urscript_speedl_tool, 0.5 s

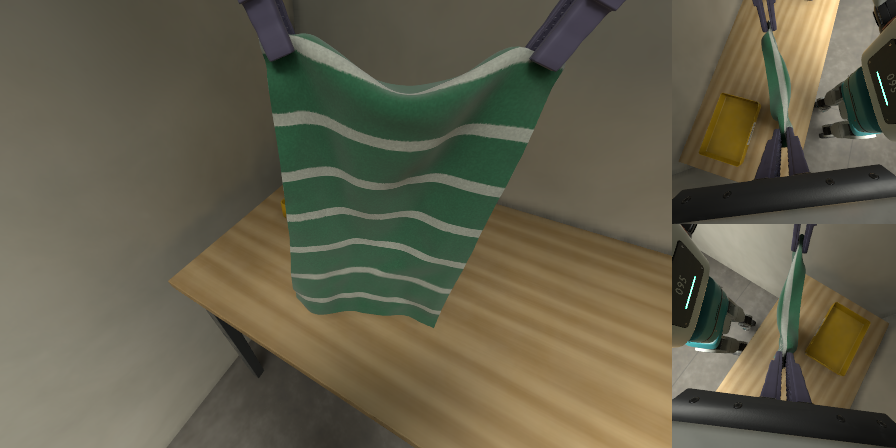R 182 51 265, -33 94 3, 10 0 99, 8. L -52 49 289, 34 94 -4, -10 0 -99, 11. Base. Head 6 45. Camera 1370, 0 70 71, 100 0 0

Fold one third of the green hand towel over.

speedl(in_tool([-0.001, 0.000, 0.000, 0.00, 0.00, 0.00]), a=5) # right
rq_move(239) # right
speedl(in_tool([0.000, 0.000, 0.000, 0.00, 0.00, 0.00]), a=5) # left
rq_move(245) # left
set_base([0.041, -0.002, -0.192])
set_head([0.00, 0.00])
